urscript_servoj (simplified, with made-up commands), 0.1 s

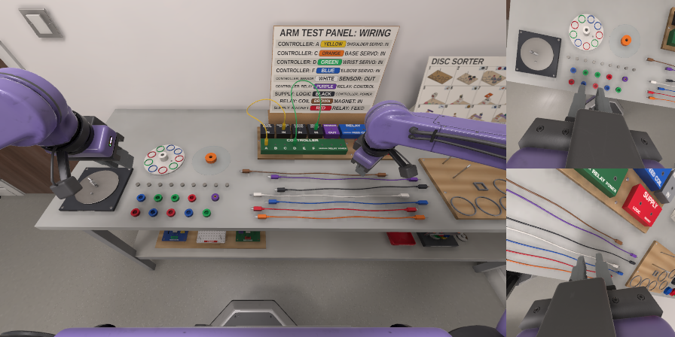R joints 137 57 40 115 -65 -90 38, 500 -322 124, 21 -24 -95, 58 -74 32, 21. L joints 170 76 35 132 -49 -101 80, 422 291 245, 37 0 -93, 0 -100 0, 21. Torso joints 684. Head 0 52. Camera 126 0 593, 62 0 -78, 0 -100 0
right: servoj([2.3854, 0.9921, 0.6958, 2.0088, -1.1297, -1.5622, 0.6657])
right: rq_move(199)
left: servoj([2.9602, 1.3286, 0.6094, 2.3056, -0.8564, -1.7563, 1.3965])
left: rq_move(198)
set_torso([0.684])
set_head([-0.0006, 0.9017])

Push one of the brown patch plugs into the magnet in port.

right: servoj([2.3826, 0.9344, 0.6633, 1.9769, -1.0487, -1.6925, 0.5303])
left: servoj([2.9593, 1.3277, 0.6094, 2.3050, -0.8572, -1.7551, 1.3958])
